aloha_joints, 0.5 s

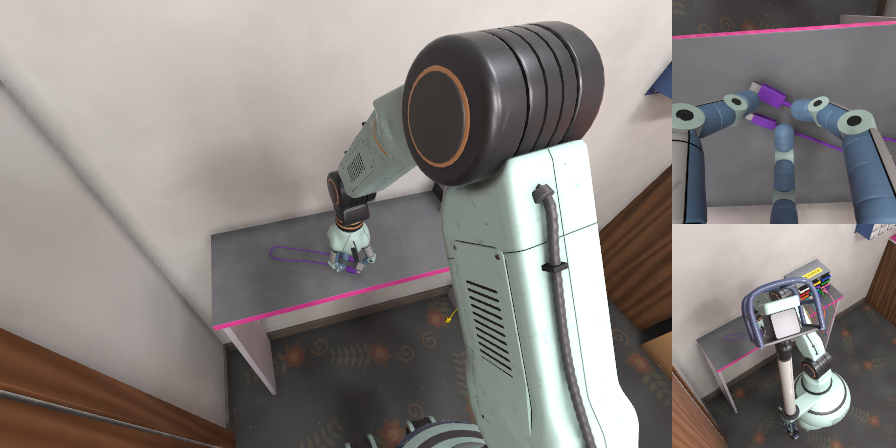R joints -7 28 112 -1 33 -49, 438 56 886, -1 1 -100, 55 84 0, 26, tips 0 -32 147, 13 8 147, -13 8 146. Torso joints 278. Base. Head -15 50. Camera 47 190 1524, 62 -17 -77, -26 -97 0
[-0.118, 0.485, 1.948, -0.017, 0.583, -0.861, 0.18, 0.000, -0.032, 0.147, 0.013, 0.008, 0.147, -0.013, 0.008, 0.146, 0.278, 0.000, 0.000, 0.000, -0.263, 0.873]

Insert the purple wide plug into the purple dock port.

[-0.114, 0.518, 1.959, -0.017, 0.539, -0.864, 0.18, 0.000, -0.032, 0.147, 0.013, 0.008, 0.147, -0.013, 0.008, 0.146, 0.278, 0.000, 0.000, 0.000, -0.264, 0.873]
